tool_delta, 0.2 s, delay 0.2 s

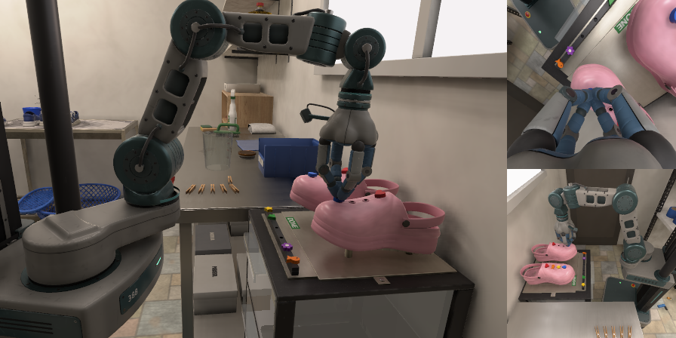R 181 213 624, -4 100 -1, 99 4 13, 0, tips 0 -7 157, 11 0 159, 0 9 158, -11 0 158. Base. Camera 366, 1 27 96, 100 -3 0

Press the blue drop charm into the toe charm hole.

R502500495501500500500t500513493i481500489m500482490r518500490 B500500500
